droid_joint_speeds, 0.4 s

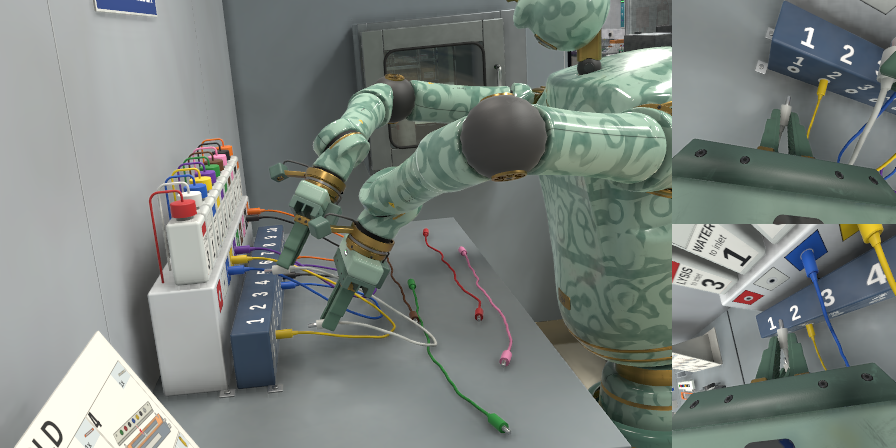R joints 115 9 -104 83 -120 58 -98, 627 82 158, 51 38 -77, -8 -87 -48, 12. L joints 121 36 -120 114 -136 69 -105, 567 149 81, 51 -5 -86, 7 -99 9, 12. Torso joints 236. Base. Camera 561 1211 504, -2 -97 -25, -99 4 -9

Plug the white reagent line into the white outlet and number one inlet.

[-0.18, -0.13, 0.08, -0.60, 0.36, -0.20, -0.68, 1.00, -0.23, -0.09, 0.01, -0.42, 0.10, -0.33, -0.24, 1.00, 0.000, 0.000, 0.000, 0.000]
